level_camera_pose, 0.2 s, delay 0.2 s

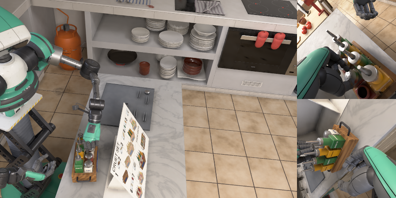R -362 1093 783, 30 7 95, 63 73 -26, 30, tips 15 24 125, 21 70 125, 4 69 125, -12 70 122, -28 72 109. L -198 1113 890, 1 100 1, 15 -2 99, 9, tips 16 -30 123, 16 -64 124, 6 -44 71, -10 -40 63, -22 -40 57. Base. Camera 1232, 6 66 75, 100 -9 0
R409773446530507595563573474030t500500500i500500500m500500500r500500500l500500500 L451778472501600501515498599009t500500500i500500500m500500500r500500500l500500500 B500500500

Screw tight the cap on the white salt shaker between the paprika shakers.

R410773446530507595563574474030l500499500 L451776472500600501508499600009t499500500i500499500m500500501r501500502l500500501
